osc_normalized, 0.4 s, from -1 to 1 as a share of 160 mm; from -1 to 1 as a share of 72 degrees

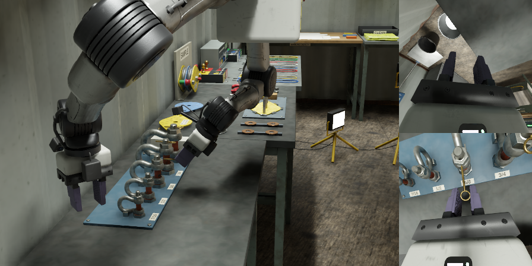R 216 -70 99, 62 -3 -78, -5 -100 0, 20. L 316 366 169, -1 0 -100, -72 -70 1, 38. Base. Camera -77 1221 597, 18 -94 -31, -98 -18 -2

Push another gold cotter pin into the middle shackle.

[0.025, -0.003, -0.001, 0.000, 0.000, 0.000, 1.00, 0.000, 0.000, 0.000, 0.000, 0.000, 0.000, 0.18, 0.000, 0.000, 0.000]
